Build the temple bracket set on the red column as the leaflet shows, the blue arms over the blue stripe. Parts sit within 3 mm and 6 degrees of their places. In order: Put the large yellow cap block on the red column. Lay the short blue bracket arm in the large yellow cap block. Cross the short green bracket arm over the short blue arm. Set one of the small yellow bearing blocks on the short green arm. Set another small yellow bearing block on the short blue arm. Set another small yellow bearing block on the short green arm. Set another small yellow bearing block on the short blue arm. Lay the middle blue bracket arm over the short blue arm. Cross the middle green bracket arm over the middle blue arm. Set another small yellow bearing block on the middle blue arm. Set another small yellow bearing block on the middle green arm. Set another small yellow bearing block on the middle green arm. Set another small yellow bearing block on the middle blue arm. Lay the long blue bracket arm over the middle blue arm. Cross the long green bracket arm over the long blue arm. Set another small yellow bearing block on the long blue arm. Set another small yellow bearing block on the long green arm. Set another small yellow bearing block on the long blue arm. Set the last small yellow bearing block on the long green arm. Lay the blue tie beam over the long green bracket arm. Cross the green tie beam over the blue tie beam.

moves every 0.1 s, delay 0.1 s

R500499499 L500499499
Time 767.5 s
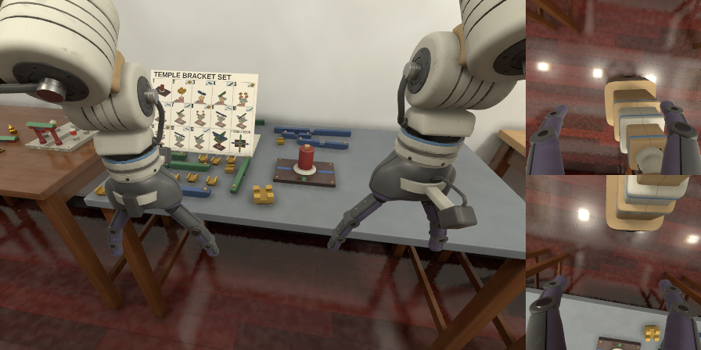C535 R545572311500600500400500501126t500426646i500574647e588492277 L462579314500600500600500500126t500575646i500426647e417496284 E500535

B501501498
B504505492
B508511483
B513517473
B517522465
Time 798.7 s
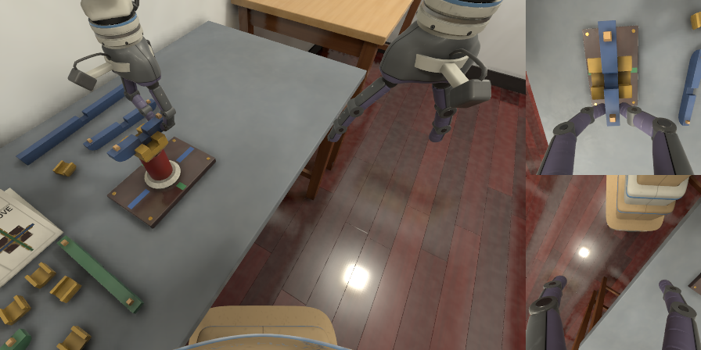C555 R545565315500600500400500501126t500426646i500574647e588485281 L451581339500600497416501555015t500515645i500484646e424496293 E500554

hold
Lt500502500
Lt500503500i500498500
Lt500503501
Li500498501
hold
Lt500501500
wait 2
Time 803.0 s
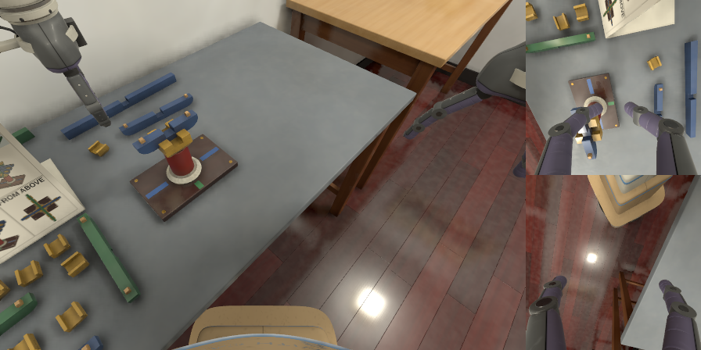C555 R574569311500600499413500550126t500426646i500574647e610489268 L432570334500600500440500580029t500523646i500477647e407489285 E500554

B523469581
B523470582
B523469584
B523469583
B522469581
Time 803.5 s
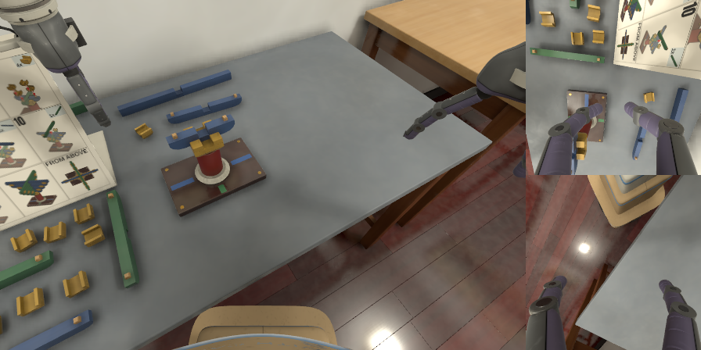C555 R574569311500600499413501550126t500426646i500574647e609489267 L432570334500600500440500580029t500523646i500477647e407489286 E500554

B521471577
B520473573
B518475567
B517476562
B514480553
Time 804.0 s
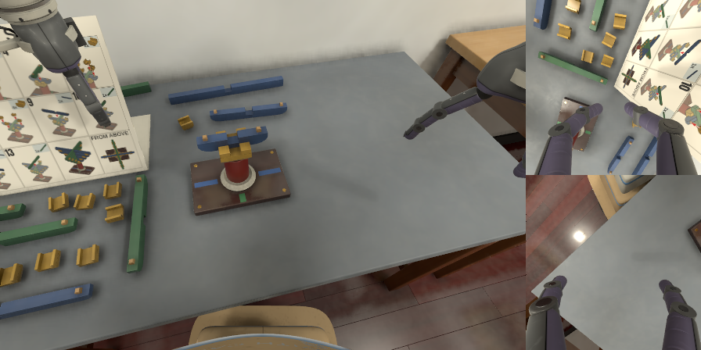C555 R574569311500600499413501550126t500426646i500574647e610489271 L432570334500600500440500580029t500523646i500477647e407488283 E500554

B511483543
B509486535
B506491524
B504495514
hold
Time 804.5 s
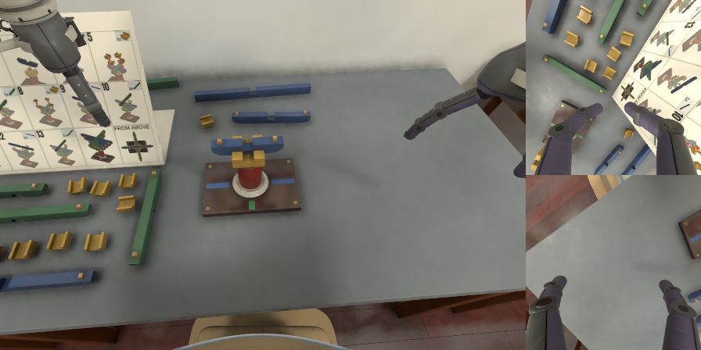C555 R574569311500600499413500549126t500426646i500574647e610489270 L432570333500600500440500580029t500523646i500477647e407488284 E500554

hold
hold
hold
hold
L497500498
L493502497
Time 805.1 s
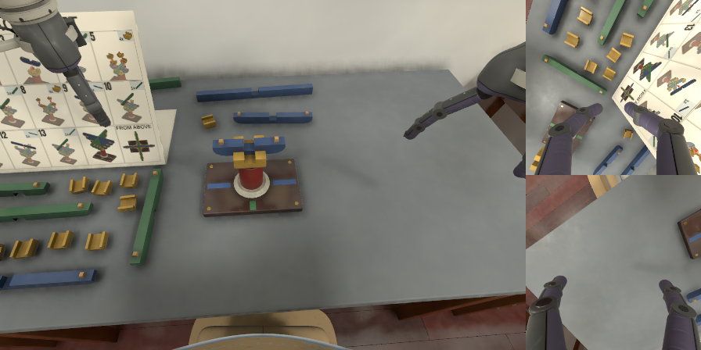C555 R574569311500600499413500550126t500426646i500574647e610489271 L432570334500600500440500580029t500523646i500477647e407489283 E500554

L485506495500502500500
L477511494500504500500e480511500
L468516492500508500500
L461520490500512500500
L456522488500516500500e468518491
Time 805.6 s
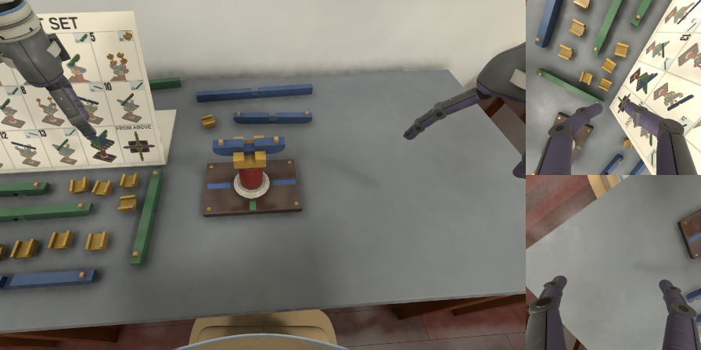C555 R574569311500600499413500550126t500426646i500574647e610489271 L420576331500600500447500585029t500523646i500477647e396493281 E500554

L454523488500519500500e468521491
L454524488500520501500e469524491
L455524489501520501500e473522490
L456523490501519501500e476523491
L458522490500517500500e479522491
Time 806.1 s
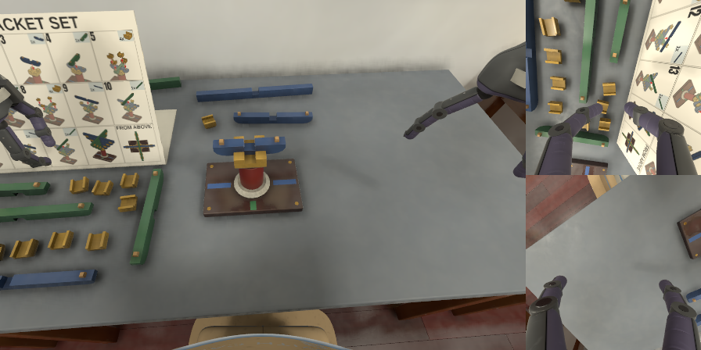C555 R574569311500600500413500550126t500426646i500574647e610489271 L399588326500600500475500597029t500523646i500477647e382502276 E500554

L465519491500512501500e484519493
L473515493500508501500e489515495
L483508496500505501500e494510498
L491504497
hold
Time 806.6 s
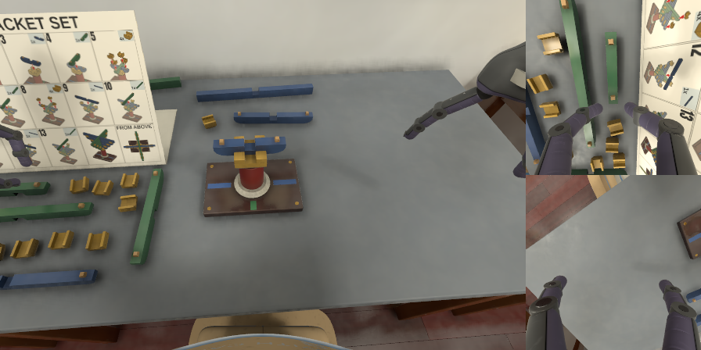C555 R574569311500600499413501550126t500426646i500574647e610489271 L383597323501600500495501600029t500523646i500477647e374511272 E500554

L500499499
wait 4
L502498499
hold
hold
hold
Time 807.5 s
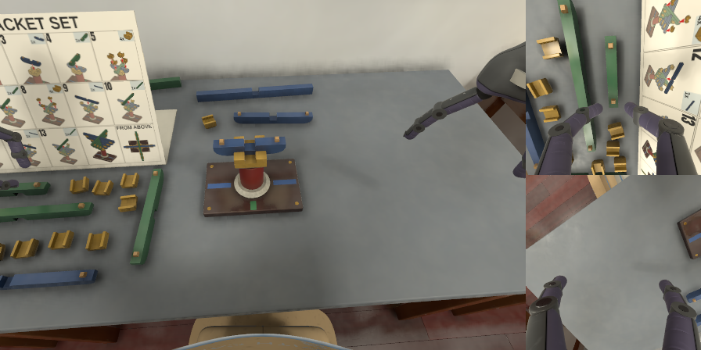C555 R574569311500600499413501550126t500426646i500574647e610489271 L382598323500600500495500600029t500523646i500477647e373512272 E500554

L501503499
L501508499
L501513498
L501517499e497514503
L501518499
L501516499
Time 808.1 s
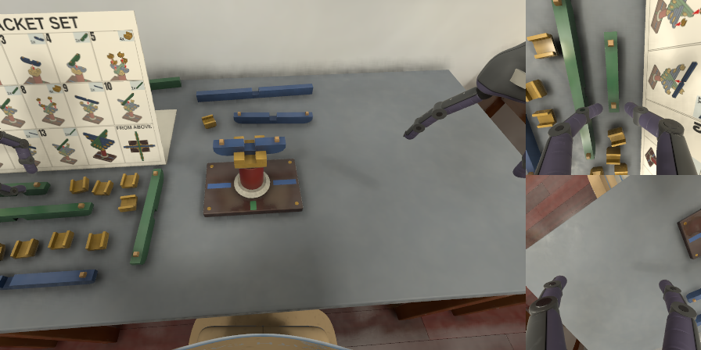C555 R574569311500600500413501550126t500426646i500574647e610489271 L382604323500600499495501600029t500523646i500477647e373515273 E500554

L501512499501500500500
L501509498t500495500i500506500
L501505498
L501502499t500495500i500506500
Lt500495500i500506500
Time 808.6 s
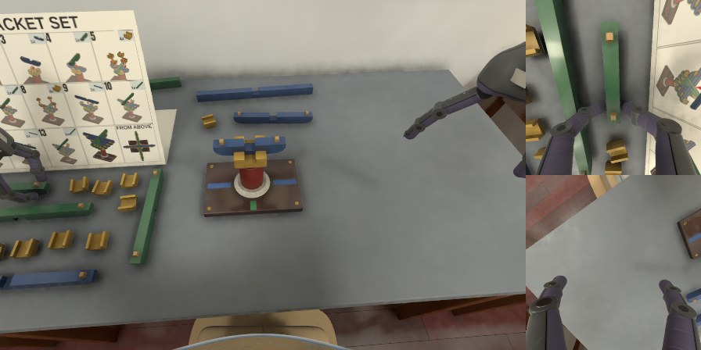C555 R574569311500600500413501550126t500426646i500574647e610489271 L382610323500600500495500600022t500520646i500481647e372519274 E500554

Lt500495500i500506500
Lt500495500i500506500
Lt500490496i500517493
Lt500479489i500532481
L500499499t500471482i500542470
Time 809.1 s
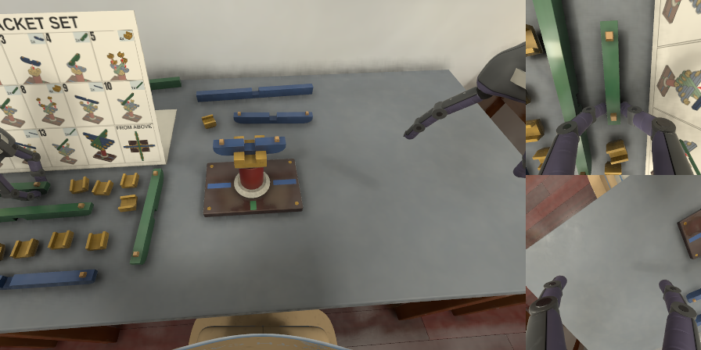C555 R574569311500600499413501550126t500426646i500574647e610489271 L382611323500600500495500600013t500515646i500486647e372519274 E500554

Lt500472483i500541471
L501497499t500471484i500542472
L501495499
L501492499i500542471
L500489499
